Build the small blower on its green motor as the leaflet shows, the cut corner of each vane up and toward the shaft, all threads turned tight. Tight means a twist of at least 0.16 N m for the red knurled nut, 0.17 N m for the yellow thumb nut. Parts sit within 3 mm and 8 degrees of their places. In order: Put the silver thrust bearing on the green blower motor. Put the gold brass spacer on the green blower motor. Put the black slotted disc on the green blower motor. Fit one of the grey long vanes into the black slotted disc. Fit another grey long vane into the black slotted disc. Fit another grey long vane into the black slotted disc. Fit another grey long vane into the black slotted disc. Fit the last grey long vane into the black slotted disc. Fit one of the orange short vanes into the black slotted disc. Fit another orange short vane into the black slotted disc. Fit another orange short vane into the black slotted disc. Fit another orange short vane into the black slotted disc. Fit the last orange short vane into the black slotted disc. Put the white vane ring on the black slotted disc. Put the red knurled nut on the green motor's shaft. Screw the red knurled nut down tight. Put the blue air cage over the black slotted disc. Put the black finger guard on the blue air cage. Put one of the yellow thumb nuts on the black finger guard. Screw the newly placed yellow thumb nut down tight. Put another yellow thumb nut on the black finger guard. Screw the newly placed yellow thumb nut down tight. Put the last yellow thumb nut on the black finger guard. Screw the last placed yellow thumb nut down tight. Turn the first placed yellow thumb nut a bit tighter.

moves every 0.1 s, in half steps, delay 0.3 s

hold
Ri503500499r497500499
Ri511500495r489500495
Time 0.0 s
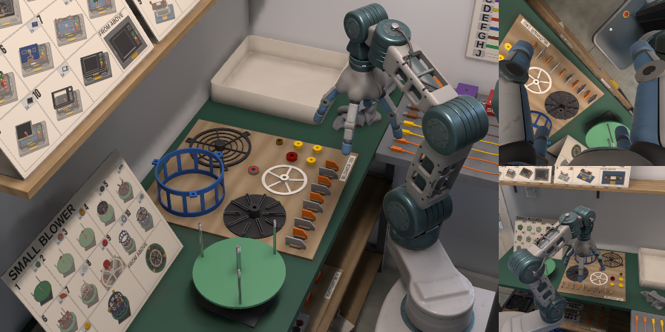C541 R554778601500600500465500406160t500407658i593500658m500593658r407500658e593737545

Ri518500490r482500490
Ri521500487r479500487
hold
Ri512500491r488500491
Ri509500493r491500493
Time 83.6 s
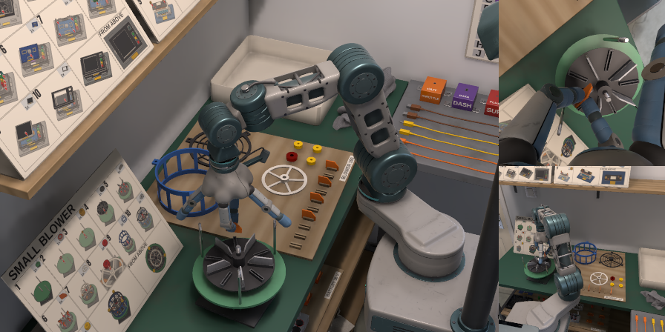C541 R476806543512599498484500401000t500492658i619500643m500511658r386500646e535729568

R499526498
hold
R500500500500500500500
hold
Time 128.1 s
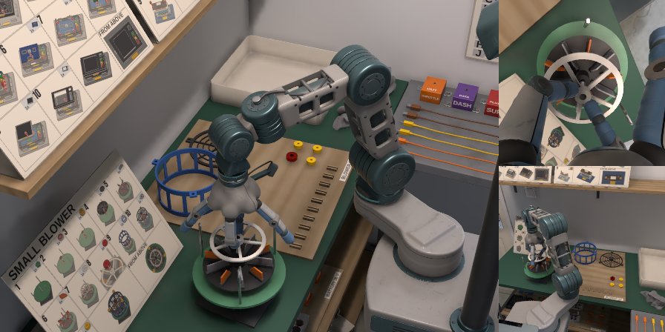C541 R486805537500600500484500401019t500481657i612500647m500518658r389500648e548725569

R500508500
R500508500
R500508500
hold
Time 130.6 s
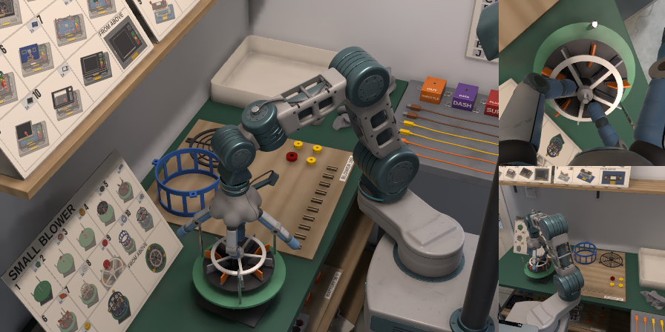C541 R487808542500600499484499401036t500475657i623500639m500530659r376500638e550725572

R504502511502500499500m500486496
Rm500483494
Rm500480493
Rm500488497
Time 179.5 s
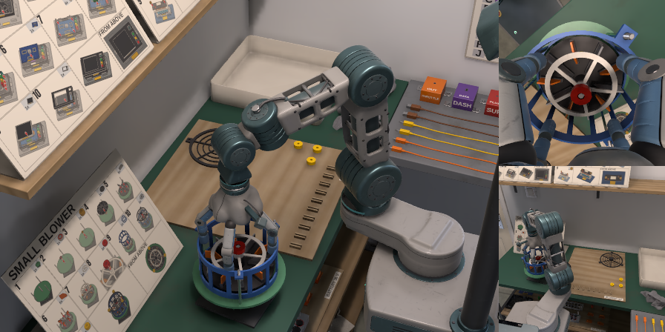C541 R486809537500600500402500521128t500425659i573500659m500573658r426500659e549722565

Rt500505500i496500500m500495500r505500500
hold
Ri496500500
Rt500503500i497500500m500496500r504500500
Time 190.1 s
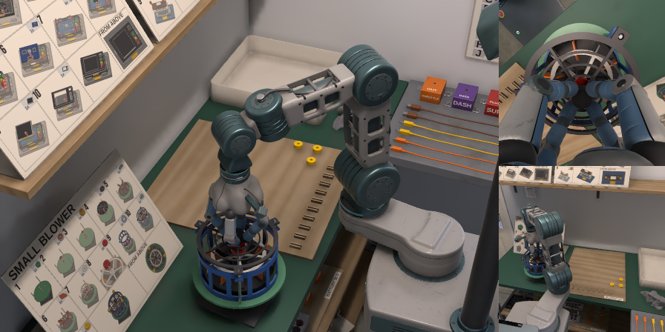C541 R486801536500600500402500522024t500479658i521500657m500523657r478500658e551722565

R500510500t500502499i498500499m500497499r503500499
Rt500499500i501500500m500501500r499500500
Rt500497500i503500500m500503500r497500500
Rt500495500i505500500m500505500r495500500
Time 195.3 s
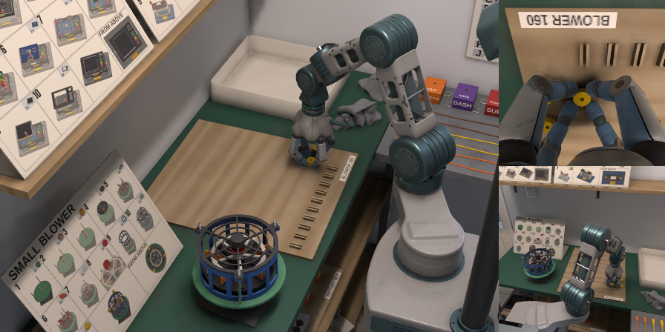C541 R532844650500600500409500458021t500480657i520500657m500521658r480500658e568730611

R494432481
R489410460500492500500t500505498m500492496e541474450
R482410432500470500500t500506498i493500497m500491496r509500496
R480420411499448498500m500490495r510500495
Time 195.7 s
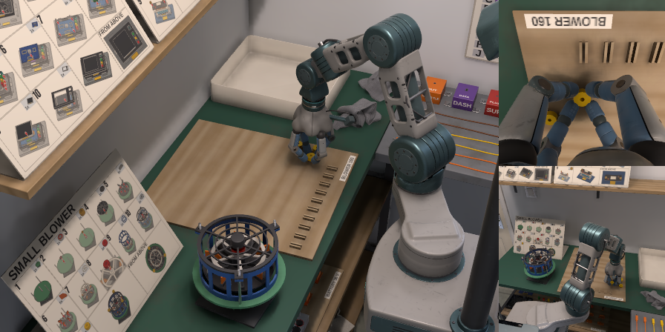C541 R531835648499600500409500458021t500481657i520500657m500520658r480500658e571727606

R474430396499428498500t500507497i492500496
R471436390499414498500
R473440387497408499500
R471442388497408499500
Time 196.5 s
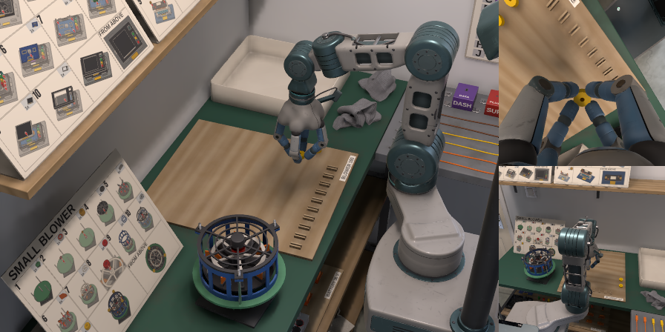C541 R520803604500600501497501400020t500481657i520500657m500520657r481500658e588722586

R468454382499408498500
R469460380499408498500
R470468377499414498500
R469478380499424498500
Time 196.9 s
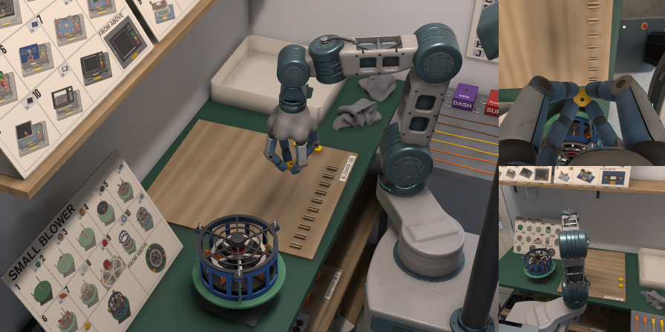C541 R514794582499600501553501415020t500481657i520500657m500520657r481500658e586722586

R472496392497450499500
R477514410497474499500
R488526445
R493532476
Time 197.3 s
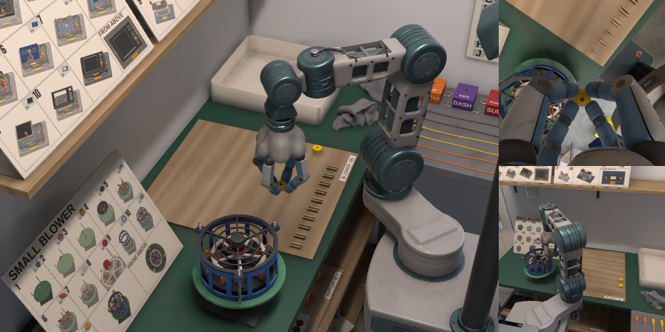C541 R508789557500600501589500454020t500481657i520500657m500520657r481500658e575722583

R499522494
hold
Rt500505497i493500497m500491496r508500496
Rt500504498i495500498m500493497r507500497
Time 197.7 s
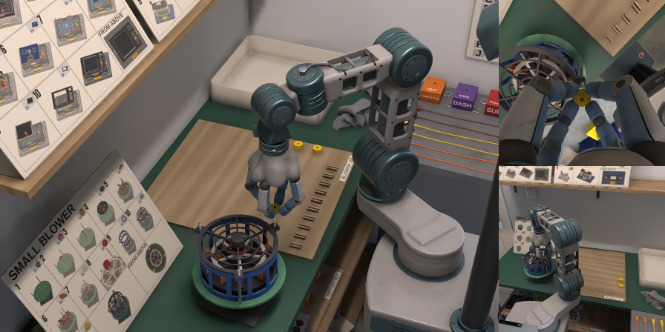C541 R506795549501600500591499458020t500481657i520500657m500520657r481500658e570722581

hold
R498504501
R498510501
R498512501
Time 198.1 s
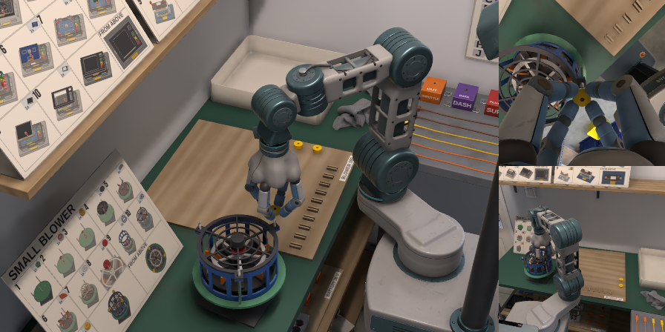C541 R506795549500600500591500458021t500481657i520500657m500520657r480500658e570722581

R500512500
R501510502
R501510502
R500510500
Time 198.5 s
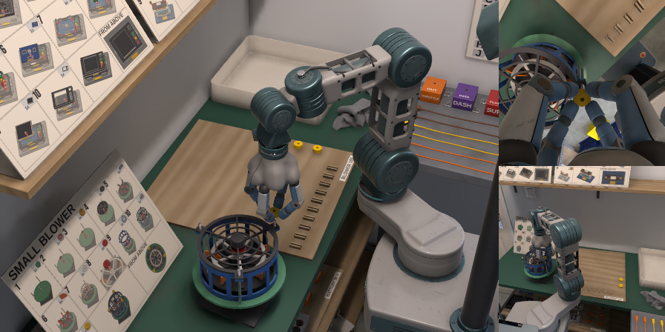C541 R506797550500600500591499458021t500481657i520500657m500520657r480500658e570722581

R500510500
R500510500
R500510500
R500510500
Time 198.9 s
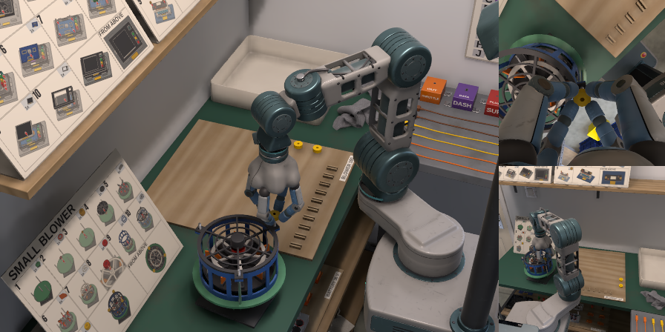C541 R506799550500600500591499458021t500481657i520500657m500520657r480500658e570722581

R500512500
R500512500
R500510500
hold
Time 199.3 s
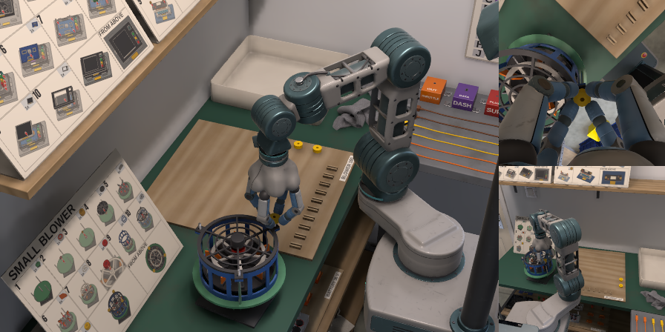C541 R506801550500600500591500458021t500481657i520500657m500520657r480500658e569722581

hold
R500502500500544500500t500506498i492500497m500490496r509500496
R500502500500590500500t500507497i490500495m500488495r511500495
R500502500500608500500t500508497i489500495m500487494r512500494
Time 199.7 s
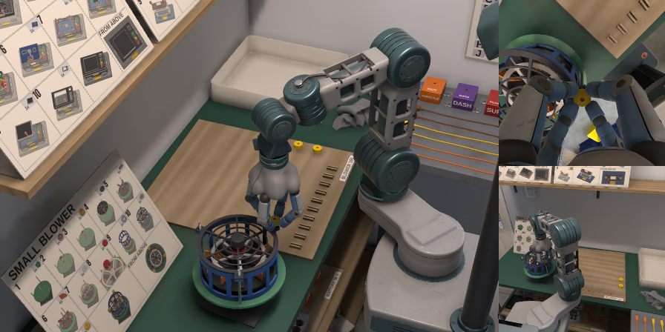C541 R506803550500600500591499458021t500481657i520500657m500520657r480500658e569722581

R500502500502608499500i488500495r513500494
R500502500502608499500m500487494
R500502500500610500500
R500502500500610500500
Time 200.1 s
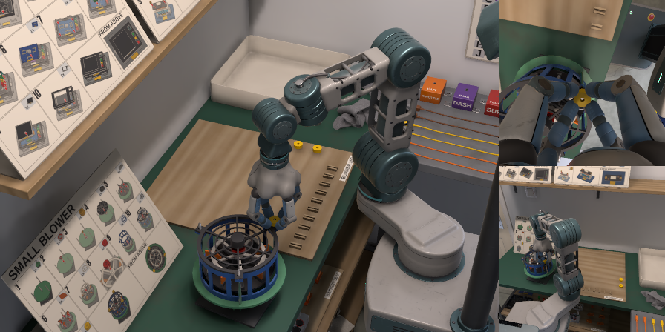C541 R506803550500600500540500408020t500481657i520500657m500520657r481500657e569722580

R499502498500608500500
R499502498500608500500
R500500500500610500500e496500505
R497502499500610500500
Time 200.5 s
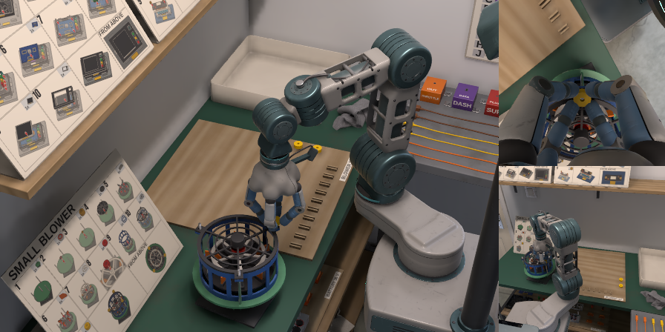C541 R506803550500600500462500408020t500481658i520500657m500520657r481500657e570722580

R500502500500608500500
R497502499500608500500
R498500501500610500500
R498500501498610501500
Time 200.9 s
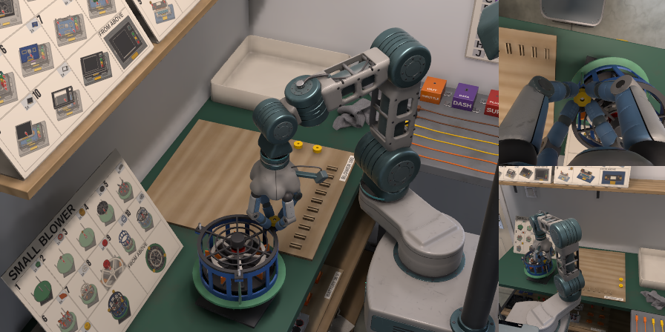C541 R506803550500600500407500464020t500481658i520500657m500520657r481500657e569722581

R498502501500610500500
R498500501500610500500
R498500501500608500500
R498502501500608500500
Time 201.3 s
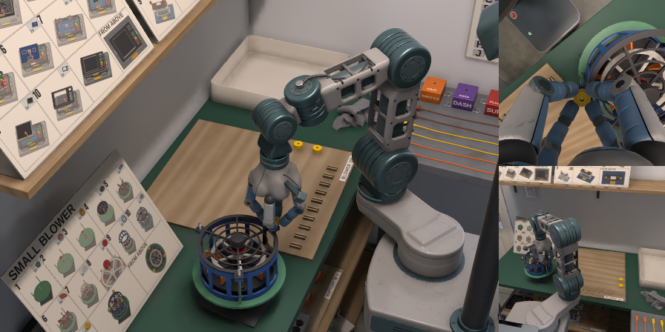C541 R506803550500600500414500551020t500481658i520500657m500520657r481500657e569722580

R500502500500610500500
R500500500500610500500
R500500500501608502500
R500500500502608499500
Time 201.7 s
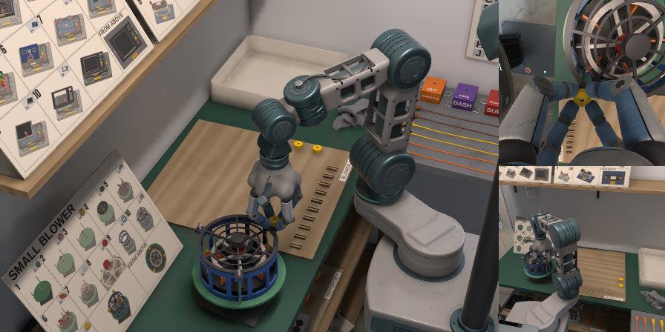C541 R506803550501600500468500595020t500481658i520500657m500520657r481500657e569722580

R500500500502608499500t500506497i491500496m500490496r509500496
R500500500500608500500t500502499i497500499m500497499r503500499
R501500502500602500500t500499500i501500500m500501500r499500500e499500503
R501500502500564500500t500497500i503500500m500503500r497500500
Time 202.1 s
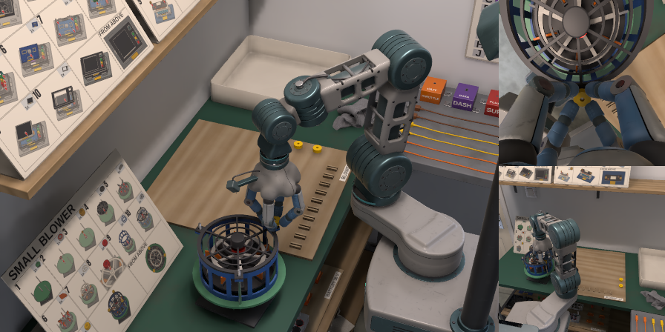C541 R506803549501600500546500589020t500481658i520500657m500520657r481500657e570722579

R501502502500524500500t500495500i505500500m500505500r495500500
Rt500492500i508500500m500506500r493500500
Rt500494500i505500500r495500500
Rt500497500
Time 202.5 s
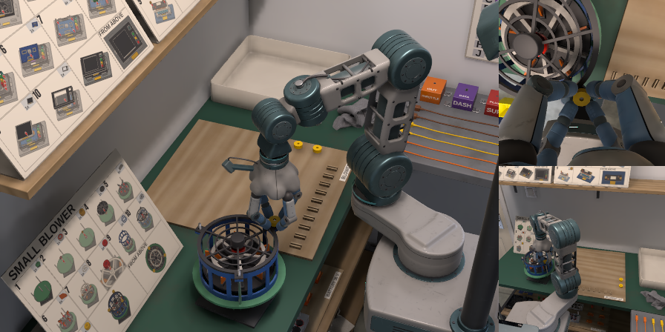C541 R506803550501600500583500556029t500476658i524500657m500524658r476500658e570722580

R500498500500492500500
R499500498500456500500t500501500
R500500500500416500500
R500500500500396500500
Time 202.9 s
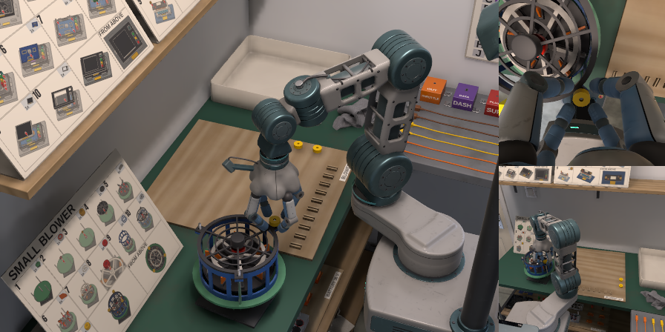C541 R506803550501600500581500558037t500472658i528500657m500527658r473500658e570722580

R500500500500394500500
R500500500498394501500
R500500500498394501500
R500500500500394500500
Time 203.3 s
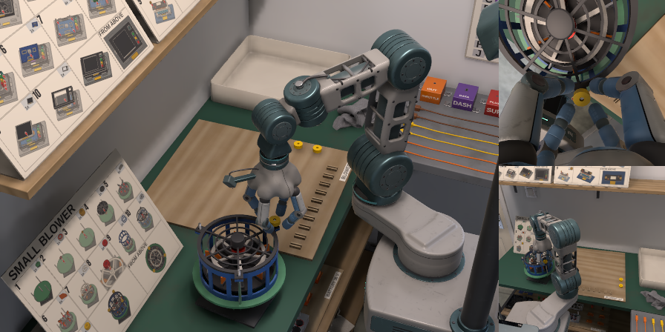C541 R506803550501600500526500597036t500473658i528500657m500527658r472500658e569722580

R500500500500394500500
R500500500500394500500
R500500500500394500500
R500500500500394500500
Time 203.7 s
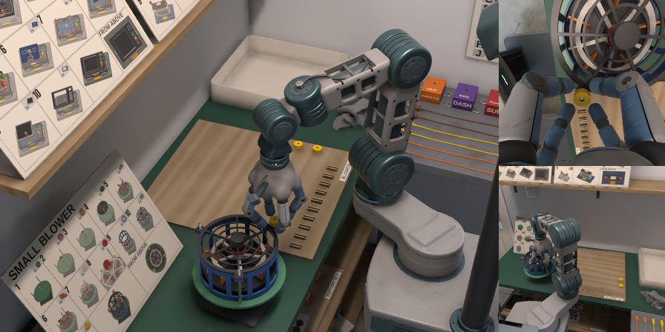C541 R506803550500600500449500586036t500473658i528500657m500527658r472500658e569722580

R500500500500394500500
R500498500500394500500
R500500500500394500500
R500500500499394498500
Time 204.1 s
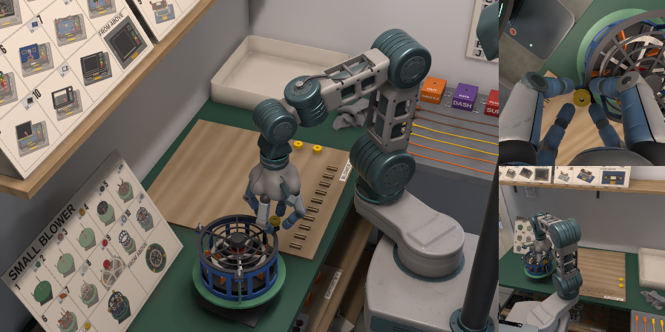C541 R506803550500600500403500524036t500473658i528500657m500527658r472500658e570722580

R500500500499394498500
R500500500500394500500
R500500500500394500500
R500500500500394500500
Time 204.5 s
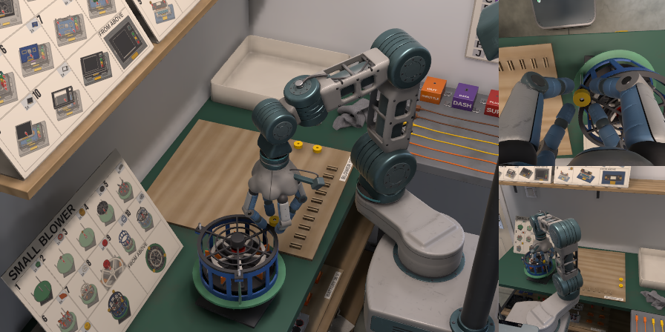C541 R506803550501600499414500448036t500473658i528500657m500527658r472500658e569722580

R500500500498394501500
R500500500498394501500
R500500500500394500500
R500500500500394500500
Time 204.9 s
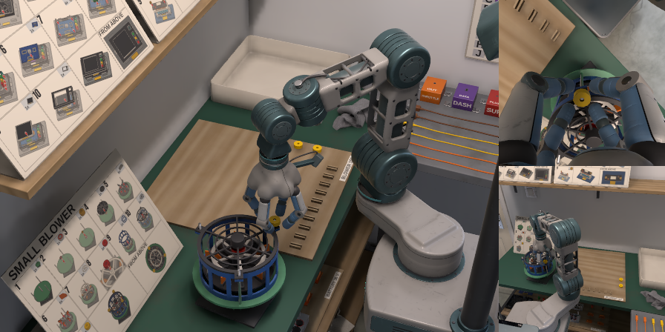C541 R506803550501600499486499401036t500473658i528500657m500527658r472500658e569722580

R500500500500394500500
R500500500498394501500
R500500500498394501500t500506500i495500500m500494500r506500500
R500500500501394502500
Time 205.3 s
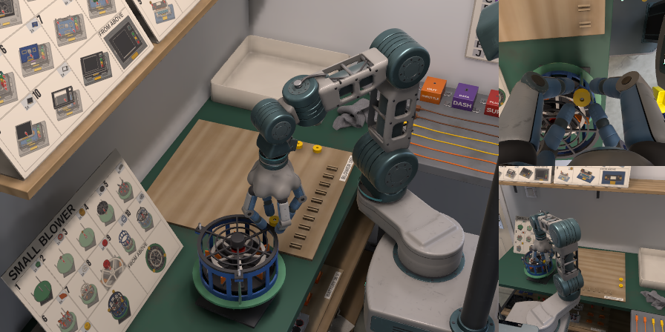C541 R506803550501600500561499421036t500473658i528500657m500527658r472500658e569722580

R500500500501394502500t500506500i495500500m500494500r506500500
R500500500500394500500t500506500i495500500m500494500r506500500
R500498500500408500500t500506500i495500500m500494500r506500500
R500500500500480500500t500500499i495500500m500499499r501500499
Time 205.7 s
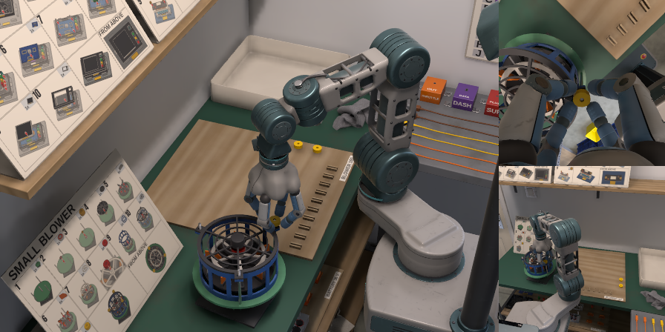C541 R506803550501600500598499478025t500478658i523500657m500522658r478500658e569722580

R500500500500560500500t500502499i499500500m500497499r503500499
R500500500500598500500t500506497i495500497m500492496r508500496
R500500500500606500500t500510496i491500495m500487494r513500494
R500500500500606500500t500511495i487500494m500485493r515500493
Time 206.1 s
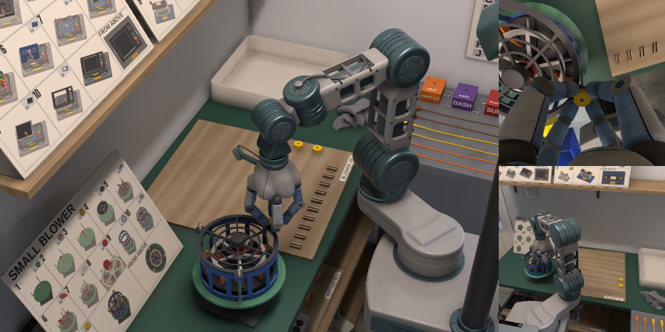C541 R506803550501600500599499485022t500480658i520500658m500521658r480500658e569722580

R500500500500606500500i488500494
R500498500500606500500
R500498500502604499500r513500494
R500498500502604499500e496498505
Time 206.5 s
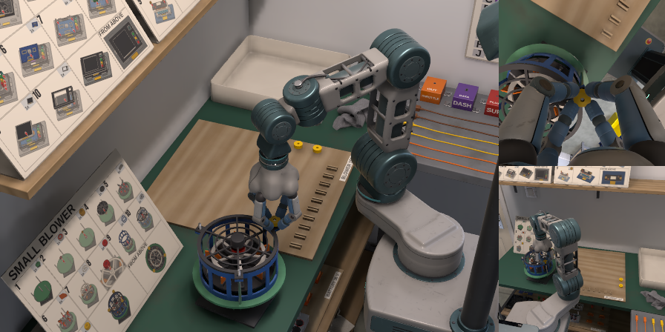C541 R506803550501600499567499426019t500482658i519500657m500519658r481500658e569722580

R500498500500606500500
R502498499500606500500
R499500498500604500500
R500498500500604500500
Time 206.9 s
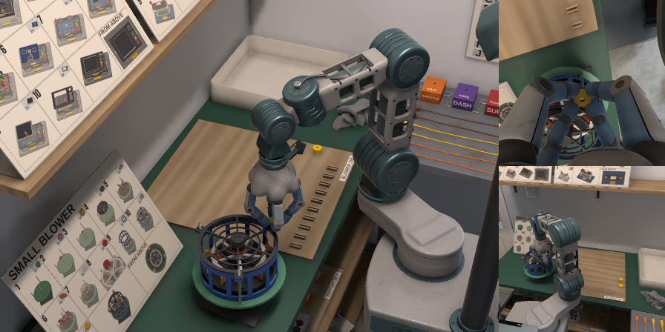C541 R506803550500600500495500400019t500482658i519500657m500520658r481500658e569722581

R500498500500606500500
R499500498500606500500
R500498500500604500500
R500498500500604500500
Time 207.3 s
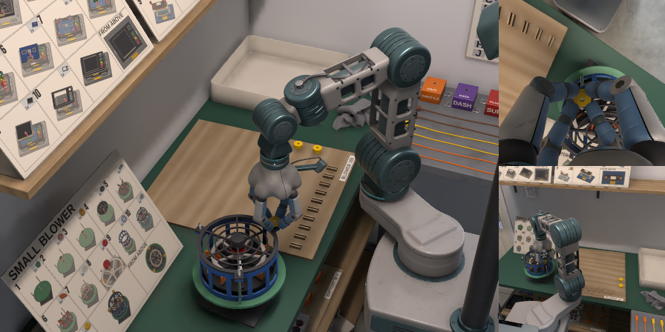C541 R506803550500600500420500440019t500482658i519500657m500519658r481500658e569722581

R499500498500606500500
R500498500500606500500
R498498501500604500500
R498500501500604500500
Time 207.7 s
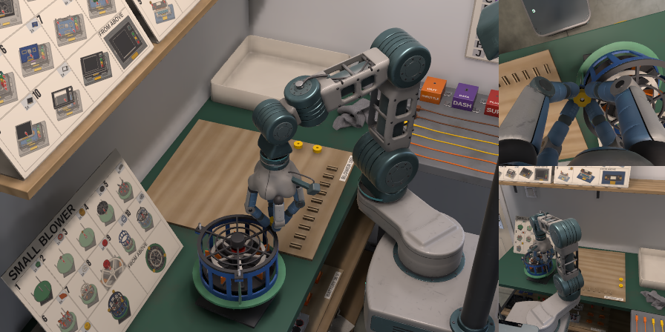C541 R506803550500600500400500504019t500482658i519500657m500519658r481500658e569722581

R498498501500606500500
R498498501500606500500
R498498501500606500500
R498498501500606500500
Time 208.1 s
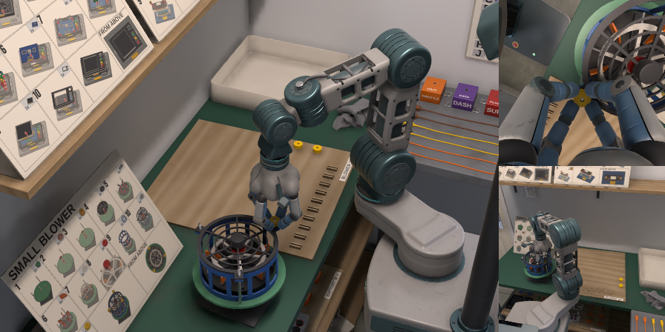C541 R506803550500600500432500573019t500482658i519500657m500519658r481500658e569722580

R498500501500606500500
R498498501500606500500
R498498501500604500500t500507497i491500496m500489495r510500495e500500504
R500498500502604499500t500502499i497500499m500496499r504500499
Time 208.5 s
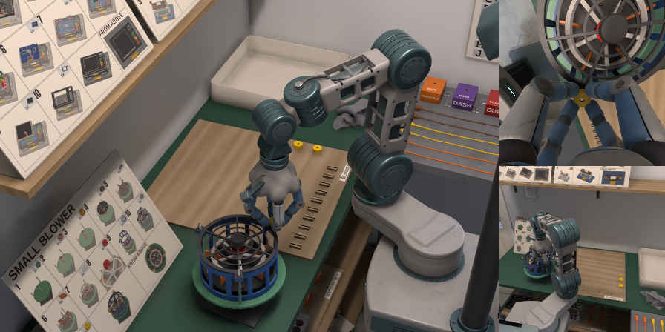C541 R506803549501600500504500600019t500482658i519500657m500519658r481500658e569722579

R501498502501598502500t500499500i501500500m500501500r499500500
R500500500501562502500t500497500i503500500m500503500r497500500
R501500502500522500500t500495499i505500499m500505499r495500499
Rt500491499i509500500m500508499r492500499
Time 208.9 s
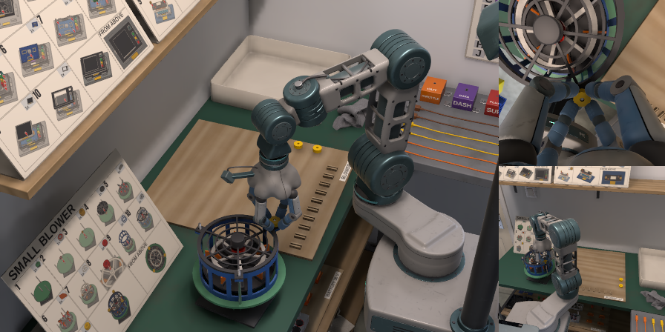C541 R506803549500600500576500565022t500480658i520500657m500521659r480500658e569722580

Rt500494499i506500500m500506499r494500499
R500500500500500500500t500497501i503500501m500503500
R500500500500494500500r499500500
R500500500500456500500
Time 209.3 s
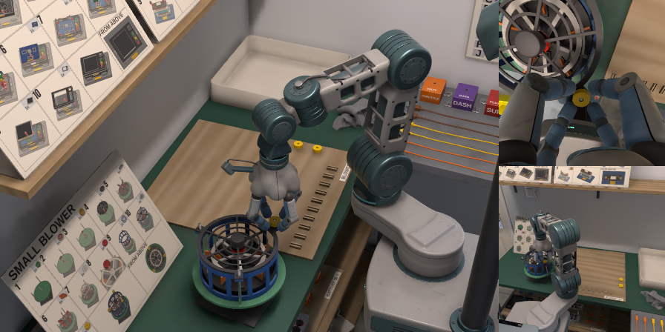C541 R506803550501600500578500562036t500473657i527500657m500527657r473500657e570722580

R500500500500416500500
R500500500500398500500t500500499
R500500500500396500500
R500500500498396501500
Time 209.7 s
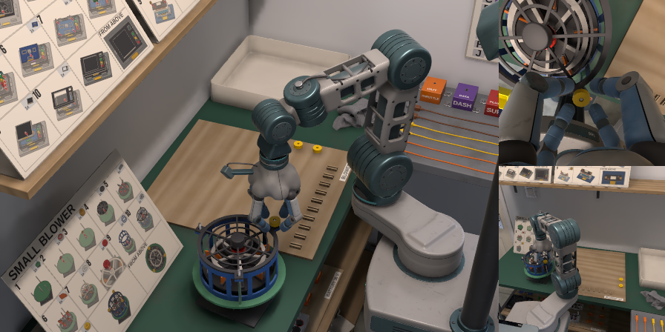C541 R506803550501600500555500583037t500472658i528500658m500528658r472500657e569722580

R500500500498396501500
R500498500500396500500
R500498500500394500500
R500500500500394500500
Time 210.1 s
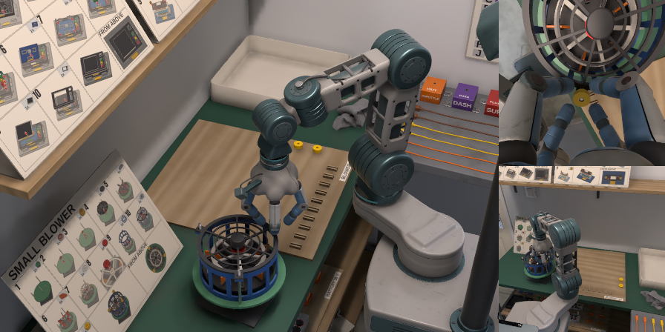C541 R506803550500600500481500598037t500472657i528500658m500528658r472500657e570722580

R500500500500396500500
R500500500500396500500
R500500500500396500500
R500500500500396500500
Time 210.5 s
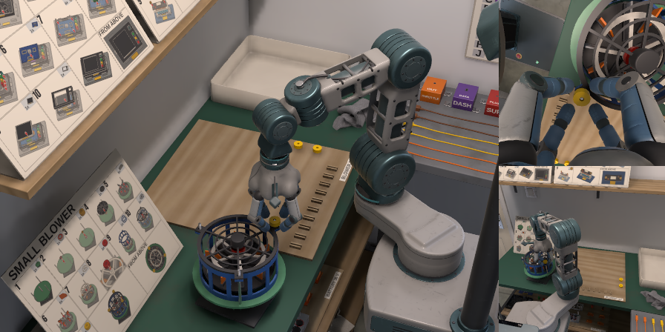C541 R506803550500600500417500556037t500472657i528500658m500528658r472500657e569722580

R500500500500396500500
R500500500500394500500
R500500500500394500500
R500500500500396500500
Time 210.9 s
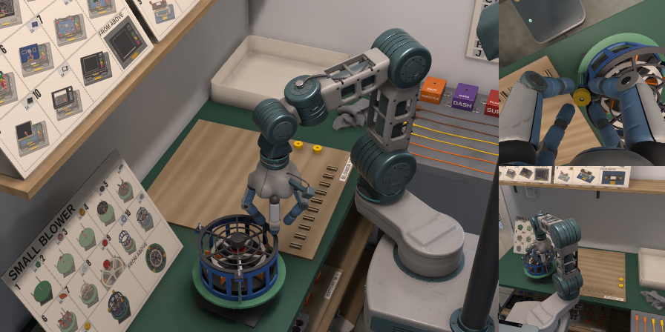C541 R506803550500600500402500482037t500472657i528500658m500528658r472500657e569722580

R500500500500396500500
R500500500500396500500
R500500500500396500500
R500500500500396500500
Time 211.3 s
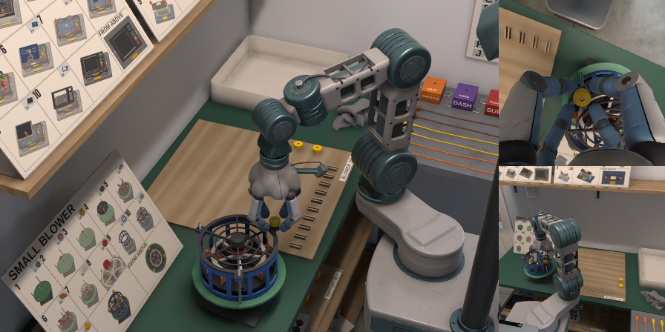C541 R506803550500600499443500418037t500472657i528500658m500528658r472500657e569722580

R500500500500394500500
R500500500500394500500
R500500500500396500500
R500500500500396500500
